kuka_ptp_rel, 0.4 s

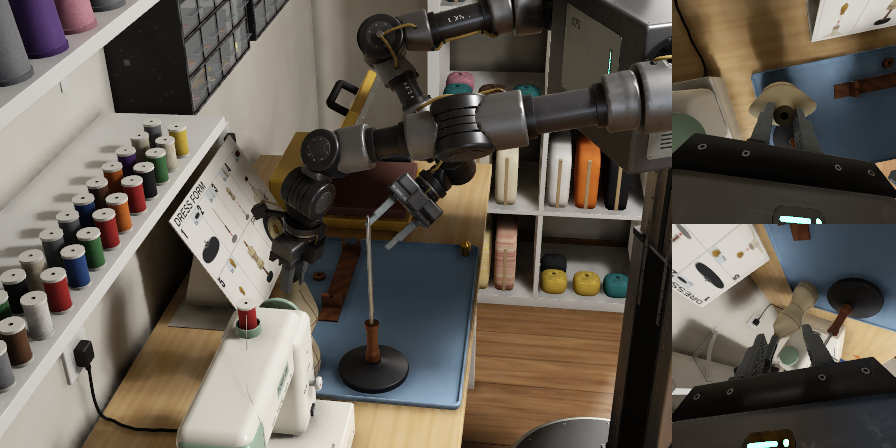R joints 83 15 -141 119 23 -81 54, 518 -74 226, 82 20 -54, -56 46 -69, 50. L joints 84 -13 -131 20 -50 33 -85, 717 35 216, 17 -18 -97, -73 -68 0, 27. Torso joints 892. Base. Camera 904 1486 1167, -16 -85 -50, -98 21 -5

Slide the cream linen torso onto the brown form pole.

R: PTP_REL {A1 -0.15, A2 0.08, A3 0.38, A4 0.08, A5 -0.16, A6 -0.17, A7 -0.27}
L: PTP_REL {A1 2.45, A2 2.05, A3 5.47, A4 4.19, A5 -3.52, A6 -4.08, A7 -2.09}
L: GRIP(0.0)
